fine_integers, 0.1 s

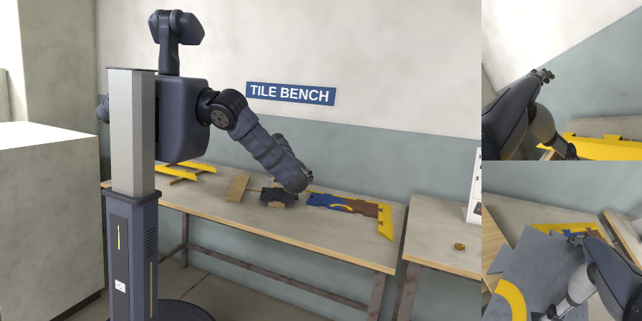R 562 -292 87, 7 2 -100, 76 -65 4, 96, tips 17 -28 114, 21 117 117, 4 120 117, -12 124 110, -28 110 98. L 578 319 183, 75 14 -65, -55 -42 -72, 96, tips 15 36 107, 21 -130 107, 4 -130 109, -12 -131 104, -31 -125 83. Base. Camera -822 -770 530, 85 46 -24, 49 -87 6
56222,-29233,8709,28442,13100,1129,9600,1666,-2839,11365,2063,11705,11743,420,12031,11663,-1224,12438,11003,-2813,11017,9826,57821,31895,18299,-21002,12429,-8519,9600,1501,3616,10657,2149,-12974,10727,420,-12992,10851,-1237,-13087,10407,-3106,-12525,8311,0,0,0

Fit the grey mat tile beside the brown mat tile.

54885,-34668,8835,29346,10644,1111,9600,1274,-1242,12063,2005,9210,12445,425,10826,11934,-1188,11820,11325,-2814,11060,9786,57793,31904,18315,-21000,12424,-8519,9600,1495,3619,10655,2145,-12973,10730,416,-12983,10857,-1225,-13102,10387,-3102,-12538,8309,0,0,-1
